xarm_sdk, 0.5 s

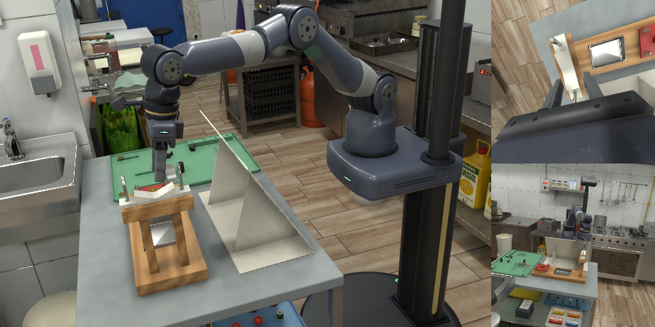R 690 227 1132, 20 0 -98, 1 -100 0, 42. Base. Camera 722 1129 1556, -22 -87 -43, -96 28 -8
arm.set_servo_cartesian([689.8, 226.7, 1132.4, 179.8, -11.8, 0.4])
arm.set_gripper_position(328)
base.move(0.0, 0.0, 0.0)

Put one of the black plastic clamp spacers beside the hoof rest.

arm.set_servo_cartesian([670.7, 120.4, 1131.8, 179.5, -13.9, -2.6])
